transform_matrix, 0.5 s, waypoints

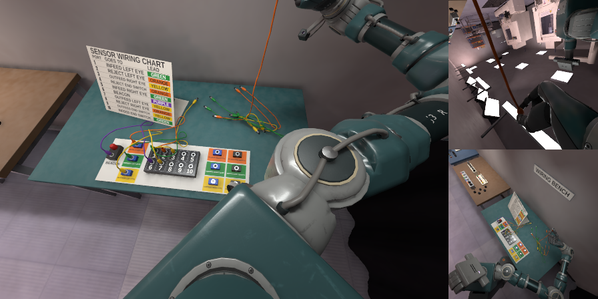R 353 -487 569, 75 21 63, -24 97 -4, 2, tips 13 34 124, 16 57 126, 7 45 63, -10 43 56, -22 42 51. Base. Head -44 64. Camera 95 -50 668, 32 -30 -90, -70 -72 0
matrix: 0.620 -0.244 0.746 0.353 0.126 0.969 0.213 -0.487 -0.775 -0.038 0.631 0.569; gripper: 0.002; thumb: 0.013 0.034 0.124; index: 0.016 0.057 0.126; middle: 0.007 0.045 0.063; ring: -0.010 0.043 0.056; little: -0.022 0.042 0.051
base: 0.000 0.000 0.000
head: -0.770 1.115

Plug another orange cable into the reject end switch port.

matrix: 0.620 -0.244 0.746 0.353 0.126 0.969 0.213 -0.487 -0.775 -0.038 0.631 0.570; gripper: 0.000; thumb: 0.017 0.061 0.113; index: 0.022 0.029 0.112; ring: -0.010 0.043 0.055; little: -0.021 0.042 0.051
head: -0.769 1.114
